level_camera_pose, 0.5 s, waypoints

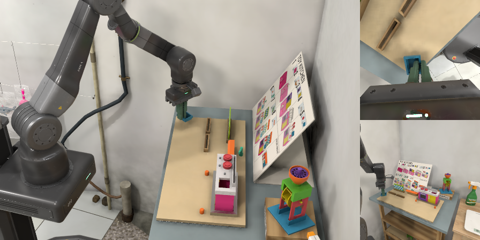R 9 1025 1459, 0 100 0, -77 0 -64, 5. Base. Camera 1090, 0 58 81, 100 0 0
R502756615500600500423500436005 B500500500

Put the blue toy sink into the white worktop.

R507735599500600500416500446000
